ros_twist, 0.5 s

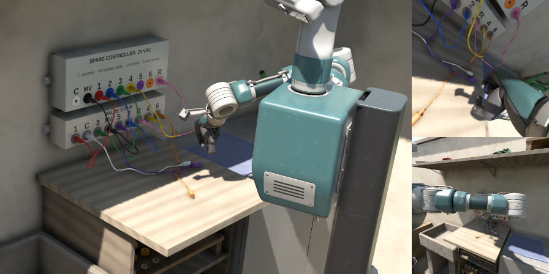R 415 -406 85, -13 -13 -98, 73 -68 -1, 10, tips 17 29 106, 18 65 107, 6 43 74, -10 40 66, -21 39 60. Base. Camera -255 1251 864, 35 -86 -38, -91 -41 9

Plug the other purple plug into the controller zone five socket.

twist: {linear: {x: 0.066, y: -0.089, z: -0.099}, angular: {x: -0.07, y: 0.07, z: 0.18}}
gripper: {position: 0.010}
thumb: {thumb_x: 0.000, thumb_y: 0.000, thumb_z: 0.000}
index: {index_x: 0.000, index_y: 0.000, index_z: 0.000}
middle: {middle_x: 0.000, middle_y: 0.000, middle_z: 0.000}
ring: {ring_x: 0.000, ring_y: 0.000, ring_z: 0.000}
little: {little_x: 0.000, little_y: 0.000, little_z: 0.000}
cmd_vel: {linear: {x: 0.000, y: 0.000}, angular: {z: 0.000}}
